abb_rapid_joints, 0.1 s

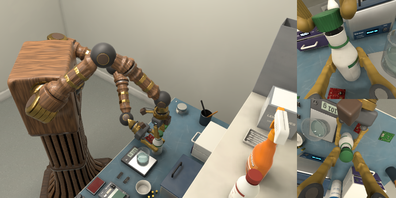R joints 134 -9 -12 91 -159 45 -157, 520 -256 1014, 1 -1 -100, 64 76 0, 32. L joints 77 -15 60 68 -10 42 116, 522 -260 919, 70 -65 -29, -68 -73 0, 45. Torso joints 448. Camera 325 -973 1910, 14 72 -68, 99 -15 4
T_ROB_R: MoveAbsJ [133.9,-9.0,-12.4,90.7,-159.0,45.0,-157.0], vmax, fine, tool0;
T_ROB_R: g_MoveTo 32.0;
T_ROB_L: MoveAbsJ [77.3,-14.6,59.6,68.3,-10.5,42.4,115.7], vmax, fine, tool0;
T_ROB_L: g_MoveTo 45.4;
Set_torso [448.1];

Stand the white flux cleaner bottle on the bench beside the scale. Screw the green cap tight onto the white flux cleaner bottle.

T_ROB_R: MoveAbsJ [133.9,-9.1,-12.4,91.0,-158.9,44.7,-157.0], vmax, fine, tool0;
T_ROB_R: g_MoveTo 15.2;
T_ROB_L: g_MoveTo 41.0;
